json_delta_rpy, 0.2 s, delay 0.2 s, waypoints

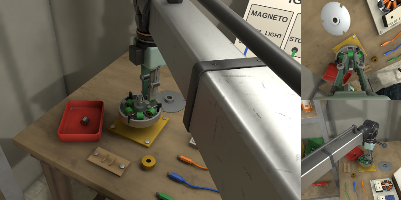R 555 -662 103, -4 3 -100, -83 55 5, 14. Base. Camera 363 -194 481, 29 -72 -62, -91 -41 5

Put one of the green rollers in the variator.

{"arm": {"position": {"x": -0.3, "y": 0.0, "z": -6.3}, "rotation": {"roll": 0.1, "pitch": -0.1, "yaw": -0.9}, "grip": 0.00}, "base": {"forward": -0.7, "left": 0.1, "turn_left": 0.0}}
